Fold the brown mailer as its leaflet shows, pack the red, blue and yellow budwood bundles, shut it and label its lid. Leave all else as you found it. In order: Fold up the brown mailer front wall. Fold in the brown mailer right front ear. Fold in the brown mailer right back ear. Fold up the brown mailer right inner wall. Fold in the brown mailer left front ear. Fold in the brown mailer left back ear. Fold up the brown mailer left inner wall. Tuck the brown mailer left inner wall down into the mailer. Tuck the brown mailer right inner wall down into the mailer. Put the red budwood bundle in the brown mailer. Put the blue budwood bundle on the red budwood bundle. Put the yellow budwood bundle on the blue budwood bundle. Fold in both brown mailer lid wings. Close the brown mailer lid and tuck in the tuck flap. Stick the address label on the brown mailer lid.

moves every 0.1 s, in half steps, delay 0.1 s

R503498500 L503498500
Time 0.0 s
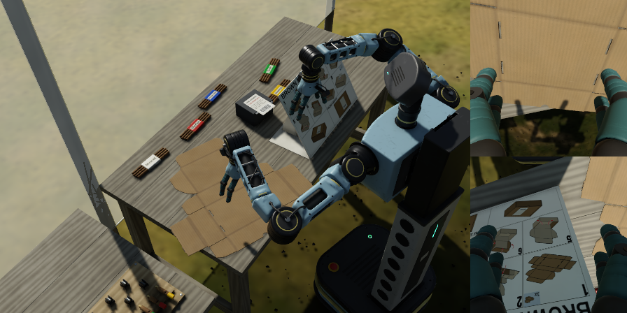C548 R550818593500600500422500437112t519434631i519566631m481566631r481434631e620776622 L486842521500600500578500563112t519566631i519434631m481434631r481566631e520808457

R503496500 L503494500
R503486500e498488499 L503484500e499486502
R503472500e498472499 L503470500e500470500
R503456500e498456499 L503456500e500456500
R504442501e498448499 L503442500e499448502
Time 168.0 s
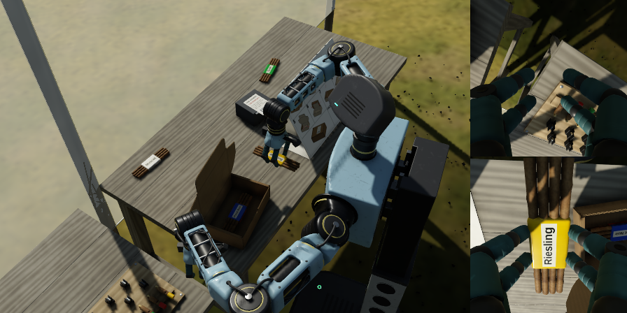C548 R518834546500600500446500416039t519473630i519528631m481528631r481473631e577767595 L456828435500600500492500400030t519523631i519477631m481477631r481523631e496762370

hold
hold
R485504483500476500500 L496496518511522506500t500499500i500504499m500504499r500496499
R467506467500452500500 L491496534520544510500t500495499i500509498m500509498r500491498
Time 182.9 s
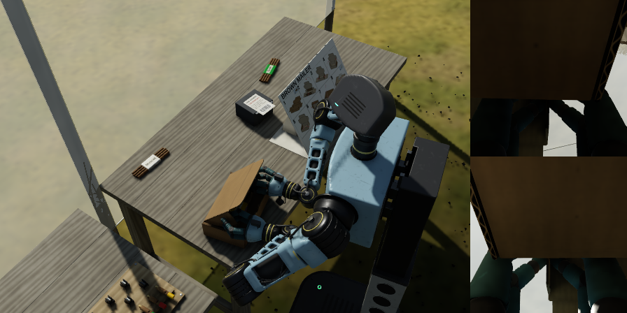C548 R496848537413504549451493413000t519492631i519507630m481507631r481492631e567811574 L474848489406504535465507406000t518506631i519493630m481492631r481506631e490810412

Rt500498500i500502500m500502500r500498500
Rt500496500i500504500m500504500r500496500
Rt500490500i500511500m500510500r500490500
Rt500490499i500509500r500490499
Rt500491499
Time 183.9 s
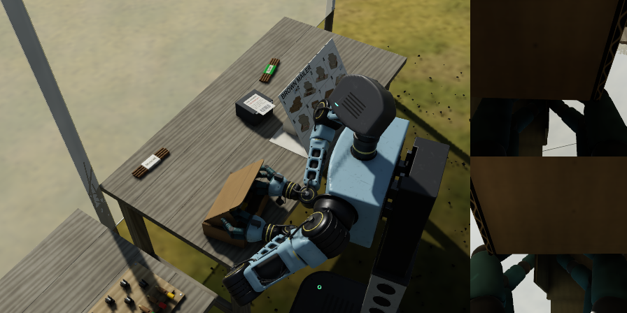C548 R496848537413504549451493413020t519481631i519517631m481518631r481481631e567811574 L474848489406504535465507407000t518506631i519493630m481492631r481505631e490810412

hold
R523498490t500488500i500514500m500513500r500488500
R545498482503498500500t500481500i500521500m500520500r500480500e530516501
R560498475503496500500r500482500e546522500
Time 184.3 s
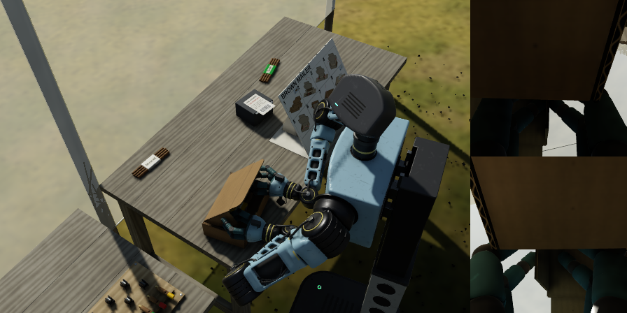C548 R501848535412504548452494413046t519469631i519530631m481530631r481470631e569812574 L474848489406504535465507407000t518506631i519493630m481492631r481505631e490810412

R564496476504494498500i500512500e554522502
R561496487505488494500e561506517
R557496501505478486500e568480540
R546496528508462476500e576434575
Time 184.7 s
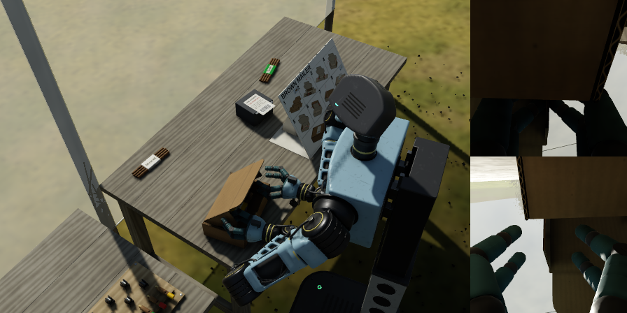C548 R510848532410507542458497409059t519463631i519538631m481537631r481463631e579814576 L474848489406504535465507407000t518506631i519493630m481492631r481505631e490810412

R537496554513450467500m500501500
R530496569515442461500
R528496575515440458500
R528494575514440455500
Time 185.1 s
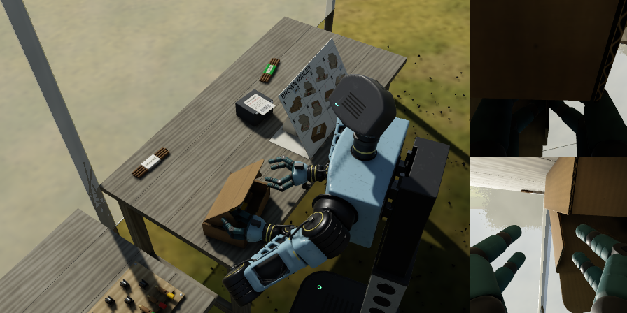C548 R515848542404525513490511401060t519462631i519538631m481538631r481462631e596792592 L474848489406503535465507407000t518506631i519493630m481492631r481506631e490810412

R525492572513442454500
R516488558512454461500
R504484541509466469500
R492482529508476476500
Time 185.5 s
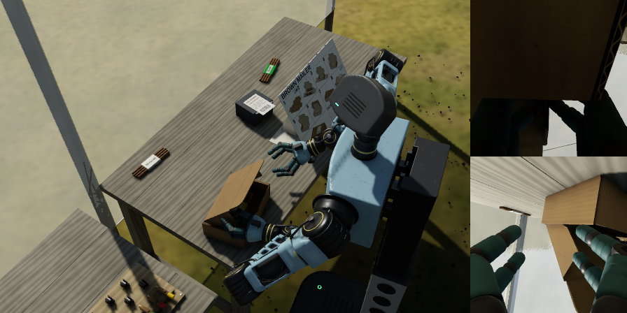C548 R518847552413548489521517404060t519462631i519538631m481538631r481462631e616773592 L474848489406503535465507406000t518506631i519493630m481492631r481506631e490810412

R489480524507480478500
R487478520506480479500
R482474519506482482500
R476470517508484483500
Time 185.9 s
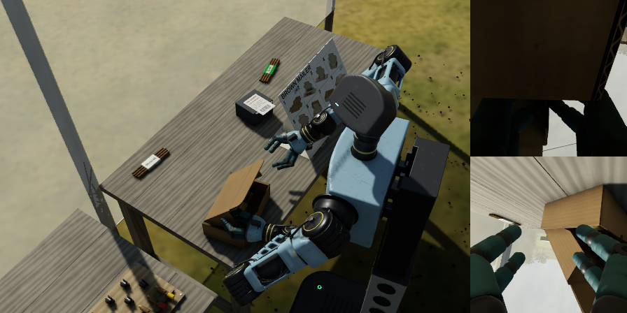C548 R516844557422559481535517408060t519462631i519538631m481538631r481462631e619770591 L474848489406504535465507406000t518506631i519493630m481492631r481506631e490810412

R473468515508486483500
R474470510508486481500
R475470509506486479500
R475472509506484479500
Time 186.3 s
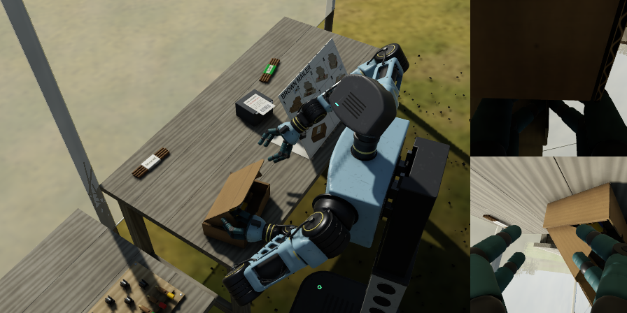C548 R512839560430568478544517412060t519462631i519538631m481538631r481462631e616770592 L474848489406504535465507406000t518506631i519493630m481492631r481506631e490810412

R461458518512478471500
R443440524518470458500
R436418511522462449500
R441404485525456446500
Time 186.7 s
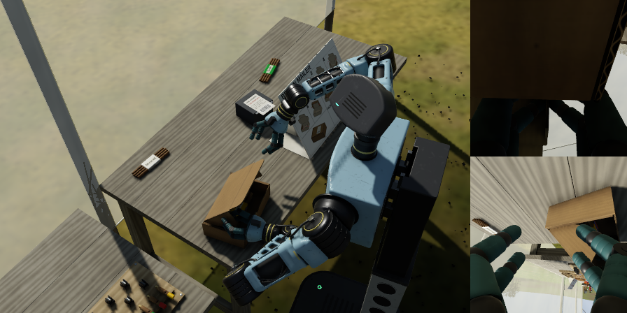C548 R503830564451584475561512421060t519462631i519538631m481538631r481462631e603772596 L474848489406504535465507406000t518506631i519493630m481492631r481506631e490810412

R458400452529454449500
R474402426530456455500
R480412406529460462500
R478428392527464468500
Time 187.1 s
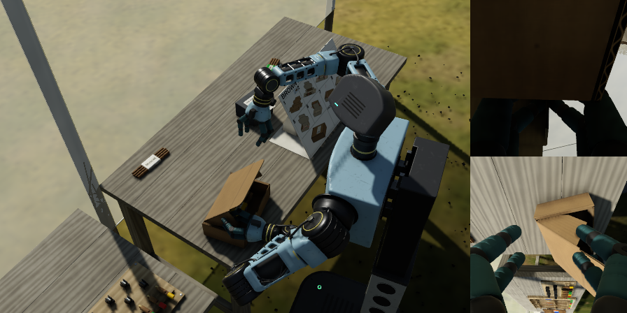C548 R497812551485597482583502444060t519462631i519538631m481538631r481462631e577769595 L474848489406504535465507406000t518506631i519493630m481492631r481506631e490810412

R468454384521472476500
R458482381517482485500
R452504379513490493500
R449514379511492496500
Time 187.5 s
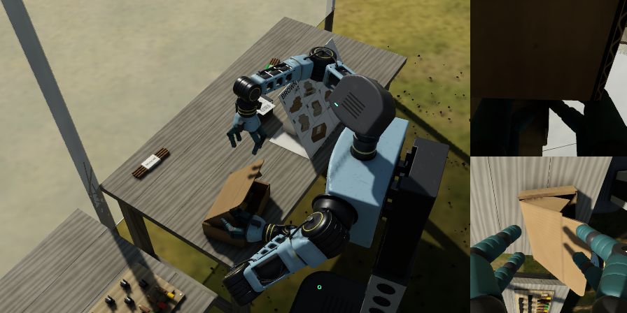C548 R490809531497600492589499454060t519462631i519538631m481538631r481462631e553766585 L474848489406504535465507407000t518506631i519493630m481492631r481505631e490810412

R449518379510494497500e402494411
R449518379510494497500e409488402
R454520386510494497500
R464524393508494499500
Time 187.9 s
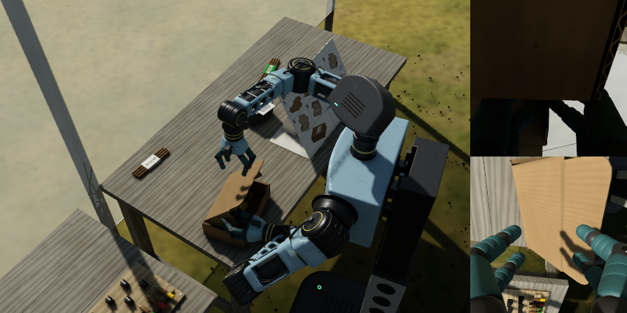C548 R482812513500600497590499457060t519462631i519538631m481538631r481462631e536764568 L474848489406504535465507407000t518506631i519493630m481492631r481505631e490810412

R481528414 Lt501487493i499517491m499519490r499484492
R502532438503498502500
R518530461
R526528477
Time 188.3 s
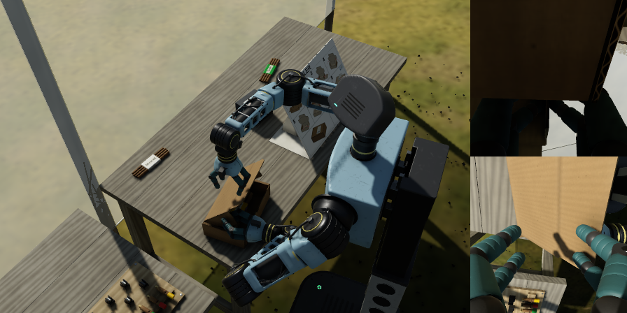C548 R481818500500600500591500459060t519462631i519538631m481538631r481462631e530766558 L474848489406504535465507407000t519506631i519493630m481492631r481505631e490810412

R528530486
R529534489
R525540491
R522546492500500503500
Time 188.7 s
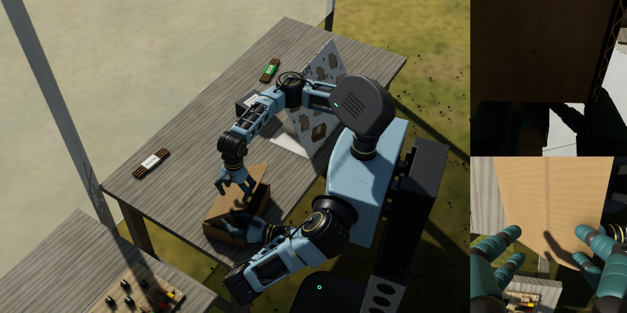C548 R485823498500600500591500459058t519462631i519537631m481537631r481462631e531769559 L474848488406503535465507407000t519506631i519492630m481492631r481505631e490811412

R516544495506500512500
R512542497512500524500i500502501m500502501
R508536499514500534500i500503501m500503501
R507530501516500541500
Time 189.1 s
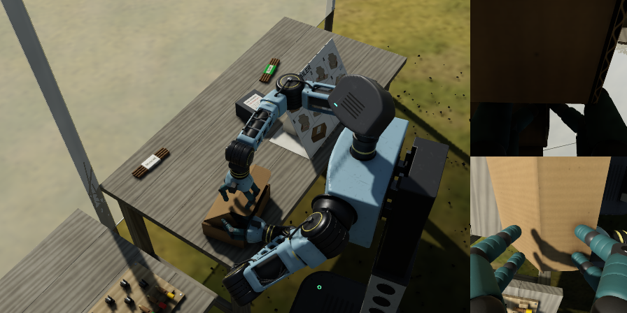C548 R486829498489599505591512459060t519462631i519538631m481536631r481462631e531771560 L474848488406503535465507407000t519506631i519492630m481492631r481505631e490811412

R504522501513500533500i500501500m500504501
Rm500504501
R500506503504500508500m500504500
Ri500499500
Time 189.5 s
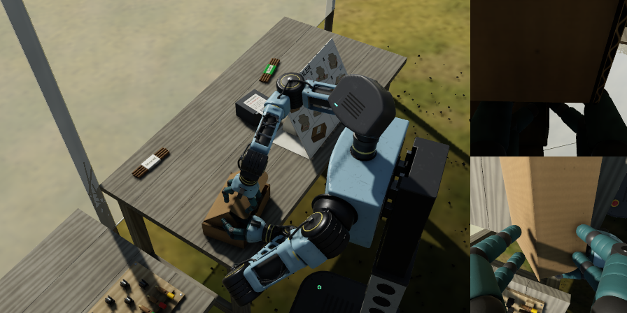C548 R486831498475596511588527461060t519462631i519539631m481538631r481462631e532770561 L474848488406503535465507406000t519506631i519492630m481492631r481505631e490811412

hold
Ri500499500
Lt500492496i500511494m500513494r500489495
Lt500498499i500503499m500503499r500497499
Rm500499500 Lt500502500i500498500m500498500r500502500
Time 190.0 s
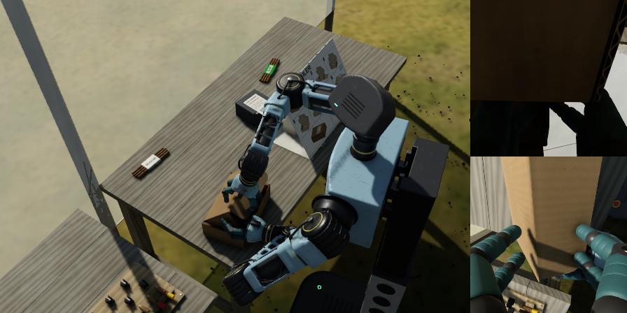C548 R486831498475596511588527461060t519462631i519538631m481540631r481462631e532770561 L474848488406503535465507406000t519507631i519492630m481491631r481506631e490810412

Ri500499500 Lt500503500i500496500m500496500r500504500
Lt500507500i500493500m500494500r500508500
Rm500499500 Lt500511499i500491500m500490499r500512499
Lt500510499m500493500r500509500
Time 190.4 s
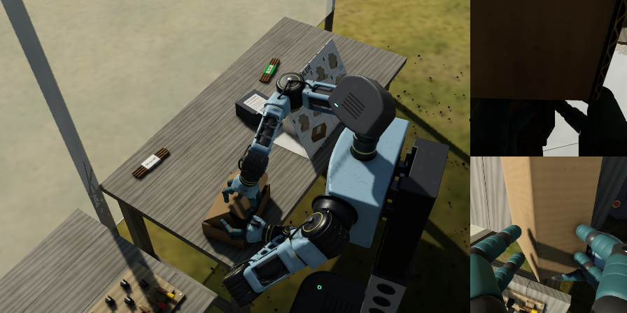C548 R486831498475596511588527461060t519462631i519539631m481540631r481462631e532770561 L474848488406504535465507406012t519514631i519486631m481486631r481513631e490810412

Rm500498500 Lt500506499m500496500
Lt500501500
Rm500497500 Lt500498500
hold
Ri500498500
Rm500497500
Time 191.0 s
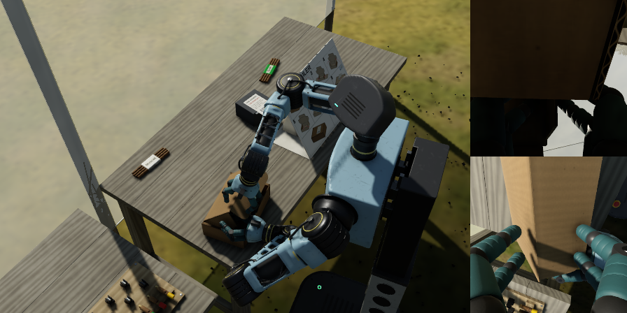C548 R486831498475596511588527461060t519462631i519538631m481538631r481462631e532770561 L474848488406504535465507406020t519518630i519482631m481482631r481518631e490810412

hold
hold
Rm500497500
hold
L502500501
L500500503
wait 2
Rm500497500
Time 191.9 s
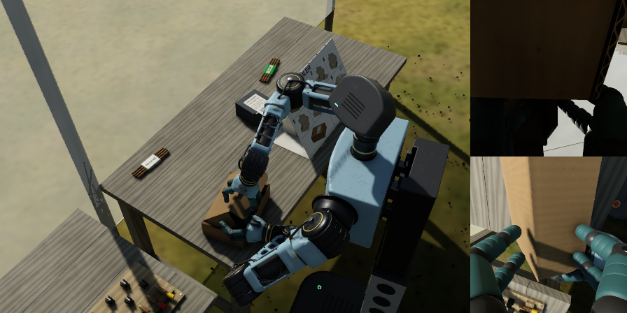C548 R486831498475596511588527461059t519462631i519538631m481538631r481462631e532770561 L474848489406504535465507406020t519518630i519482631m481482631r481518631e490810412

hold
Ri500499501
L510498497t500496500i500504500m500504500r500496500
L527498491499500502500e514514488
L549498482m500504500r500495500e526524480
L560496478496502502500t500497500i500504500m500504500r500496500e534530473
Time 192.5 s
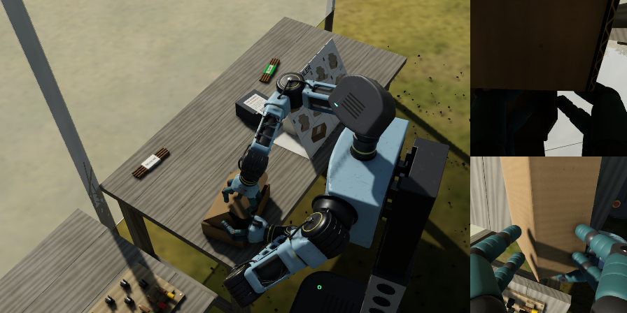C548 R486832498475596511588527461060t519462631i519538632m481537631r481462631e532770561 L478848487406504535465506406014t519515631i519485631m481485631r481515631e492812411

L562496475496504502500t500497499i500505498m500505498r500495498e536526467
Rm500499500 L556496470493510499500t500489496i500516493m500517493r500484493e530512452
L541498461485520496500t500483492i500525487m500526486r500474486e514486430
Ri500500499 L511498447475536490500
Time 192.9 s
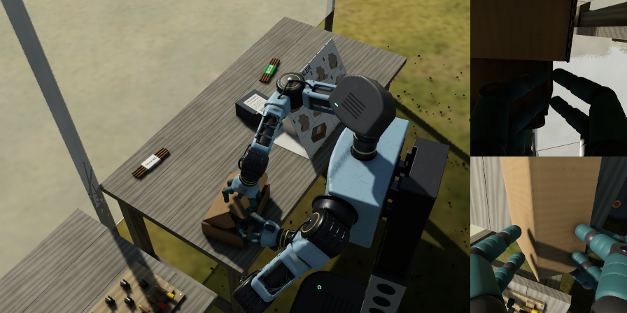C548 R486831498475596511588527460059t519462631i519538632m481537631r481462631e532770561 L488848481410508542458501409000t519507628i519496627m481495628r481505628e497815403

Rm500500501 L484496436465550486500t500505503i500493504m500494503r500506503
Rm500500501 L467494431461558482500t500506503i500491504m500492503r500508503
R500502500 L464494429458560480500
R500504500502500504500m500499500 L464494429459562478500m500495502
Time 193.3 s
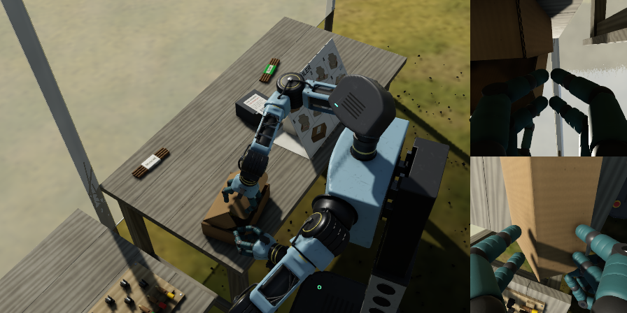C548 R486832498475596511588527461060t519462631i519538631m481538632r481462631e532770561 L483848471427526563433489427006t519512631i519490630m481489630r481511630e495793379

R499506502504500508500m500499499 L463494433461556475500m500498501r500502501
R499506502503500510500 L462496448467544467500
R498506503502500507500 L461498465476528459500
R496506505502500504500 L461494482484516455500i500500501m500501500r500499500
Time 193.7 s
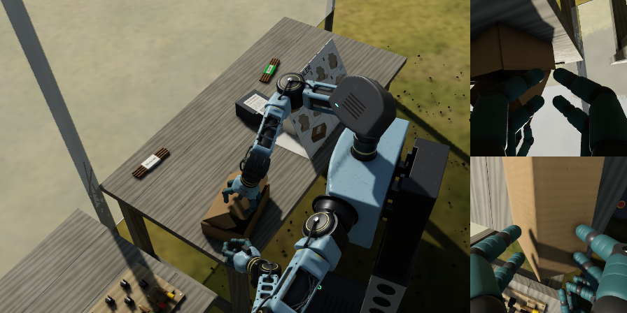C548 R486832498472595512587531461060t519462631i519538631m481539631r481462631e532771561 L477848462453552572413490451009t519513631i519487631m481487631r481513631e507773362

Ri500500501 L462492496492504455500
R500502503500500503500 L465490506494496455500
L469494511497492455500
L467496513495490451500
